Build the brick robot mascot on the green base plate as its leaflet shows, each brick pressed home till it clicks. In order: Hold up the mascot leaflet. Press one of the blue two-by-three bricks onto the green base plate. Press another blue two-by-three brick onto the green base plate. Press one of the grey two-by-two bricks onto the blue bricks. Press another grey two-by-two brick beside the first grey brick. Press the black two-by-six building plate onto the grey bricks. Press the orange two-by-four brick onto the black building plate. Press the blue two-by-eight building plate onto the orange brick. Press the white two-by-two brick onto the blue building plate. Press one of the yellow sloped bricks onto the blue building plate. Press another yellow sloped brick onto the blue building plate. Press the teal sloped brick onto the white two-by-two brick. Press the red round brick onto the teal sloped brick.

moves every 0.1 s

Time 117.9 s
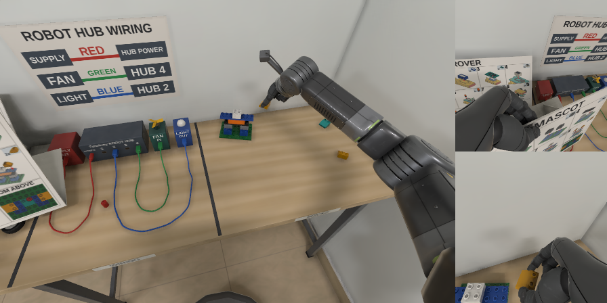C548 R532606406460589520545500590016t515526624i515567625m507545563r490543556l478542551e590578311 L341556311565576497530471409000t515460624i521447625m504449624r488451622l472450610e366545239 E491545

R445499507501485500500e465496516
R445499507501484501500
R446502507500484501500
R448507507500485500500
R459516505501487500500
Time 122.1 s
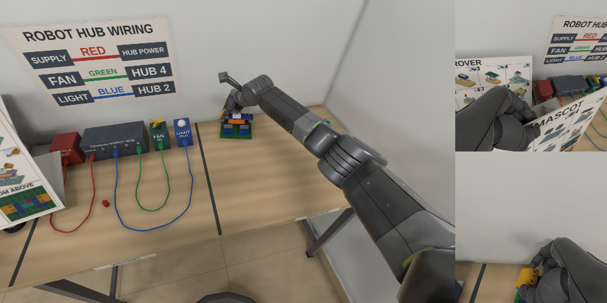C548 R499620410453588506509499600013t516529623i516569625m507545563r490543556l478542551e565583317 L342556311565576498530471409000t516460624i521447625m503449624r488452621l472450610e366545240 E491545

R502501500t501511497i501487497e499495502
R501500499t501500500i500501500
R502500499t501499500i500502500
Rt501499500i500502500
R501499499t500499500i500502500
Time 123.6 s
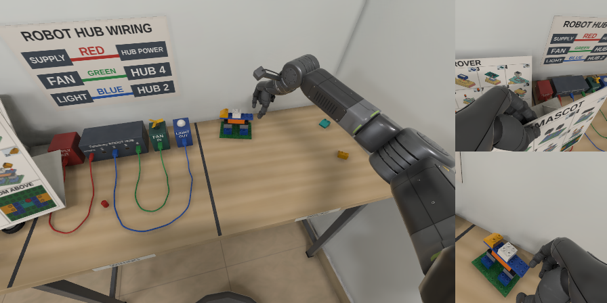C548 R530610398480598496475499597028t515517624i515577626m506544574r490540566l478539559e587575313 L341556311565576497530471409000t516460624i521447625m503449624r488452621l472450610e366545239 E491545

R553499481503484489500 Lt503462478r501504498
R553499481503484489500
R553499481504484489500
R553499480505484489500
R553501480506483490500
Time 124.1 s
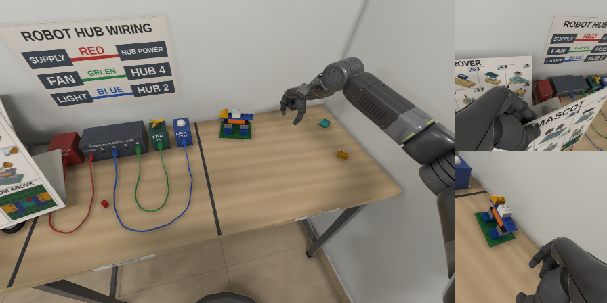C548 R557610389500600501449500586028t515517624i515577626m506544574r490540566l478539559e605573302 L341556311565576498530471409000t515460624i521447625m503449625r488451621l472450610e366545239 E491545

R554502480506483490500
R554503480507484490500e531492471
R553505480507484491500e530491468
R553508479508484491500
R552512480508484492500
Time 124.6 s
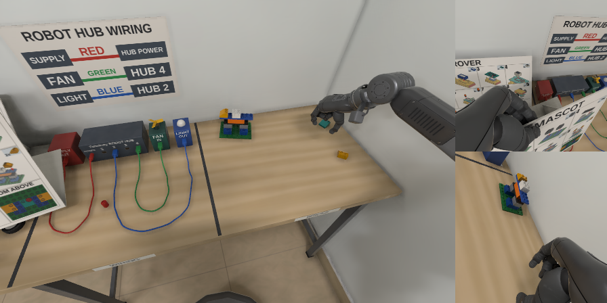C548 R583613380514598516427500568028t515517624i515577626m506544574r490540566l478539559e621570287 L341556311565576498530471409000t515460624i521447625m503449625r488451621l472450610e365545240 E491545

R552516480509484492500
R549522482509484493500
R543527483509485494500
R532530487508487495500
R522530491507489496500
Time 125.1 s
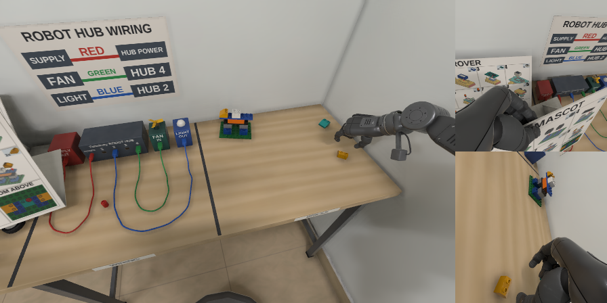C548 R603624374518593533413500550028t515517624i515577626m506544574r490540566l478539559e629568273 L341556311565576498530471409000t515460624i521447625m503449625r488451621l472450610e365545240 E491545

R511526496506491497500
R505519498504494498500 Lm502508495
R501510499502497499500
hold
hold
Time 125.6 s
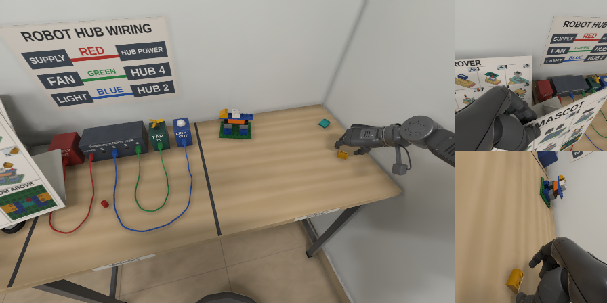C548 R606632373518590540409500541028t515517624i515577626m506544574r490540566l478539559e629571272 L341556311565576498530471409000t516460624i521447625m505449624r488451621l472450610e365545240 E491545

hold
hold
hold
R500499500
hold
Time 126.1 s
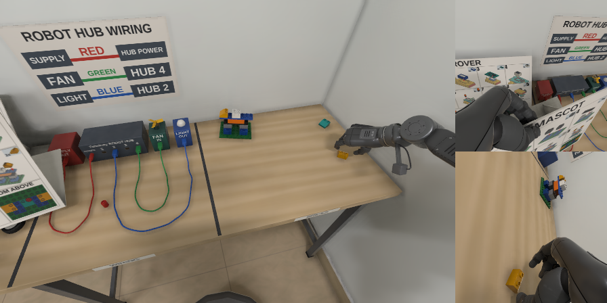C548 R605632373518590540409500541028t515517624i515577626m506544574r490540566l478539559e629571272 L341556311565576498530471409000t516460624i521447625m505449624r488451621l472450610e365545240 E491545

hold
R500500500
hold
hold
R502504502
R502509504
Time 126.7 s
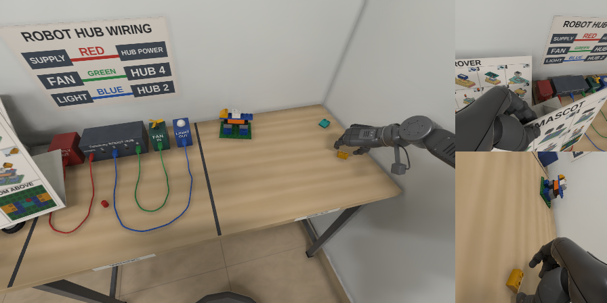C548 R606633373518590540409500542028t515517624i515577626m506544574r490540566l478539559e629571272 L341556311565576498530471409000t516460624i521447625m505449624r488451621l472450610e365545240 E491545

R502512505
R502511505
R503508504
R502507503t500503500i500497500
R502505502t500508500i500491500
